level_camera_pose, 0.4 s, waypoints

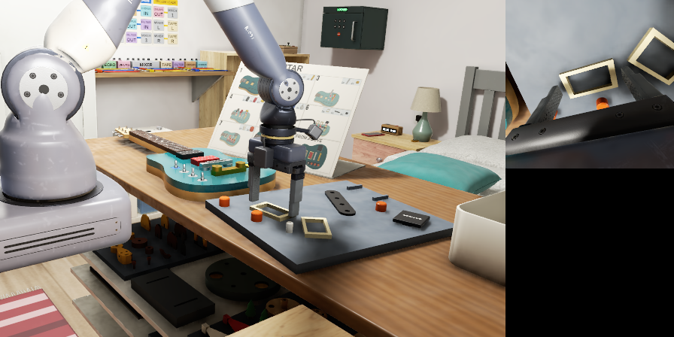R 54 314 913, 0 100 0, 70 0 -72, 96. Base. Camera 354, 1 26 97, 100 -4 0
R514579478500600500570500428096 B500500500

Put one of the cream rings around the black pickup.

R513581478
